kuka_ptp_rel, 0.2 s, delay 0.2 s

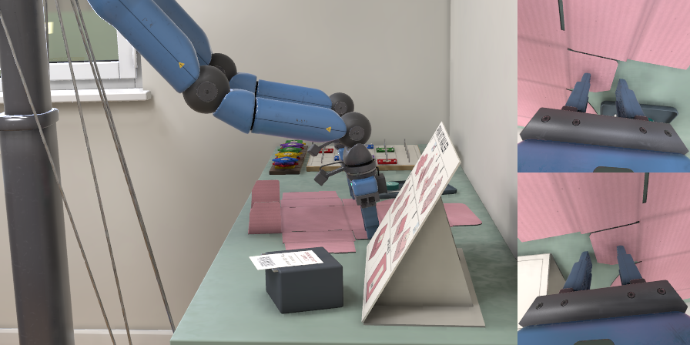R joints -6 33 46 3 -68 6, 647 -141 22, 17 6 -98, 0 100 7, 43. L joints 1 32 46 5 -69 -2, 649 207 21, 17 -7 -98, 1 100 -7, 43. Torso joints 762. Base. Camera 434 -1919 517, -2 98 -20, 100 1 -4

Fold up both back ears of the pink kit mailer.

R: PTP_REL {A1 0.00, A2 0.30, A3 -0.64, A4 0.01, A5 0.30, A6 -0.02}
L: PTP_REL {A1 0.01, A2 0.30, A3 -0.68, A4 0.01, A5 0.33, A6 -0.04}
